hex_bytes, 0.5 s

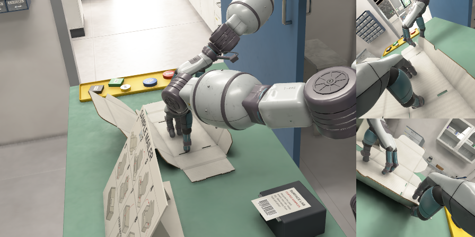R -46 778 1479, -25 96 -9, -91 -27 -32, 25, tips 21 35 153, 30 80 155, 6 81 155. L -63 793 1245, 0 100 1, 32 1 -95, 75, tips 21 -11 153, 30 -106 154, 5 -105 155. Base. Camera 1675, -5 50 86, 100 9 0

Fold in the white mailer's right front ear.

96EA5E80C800800800CBA80D8018028008008008008008008008008008008008005AC8008008008008008008067F37F5800800800
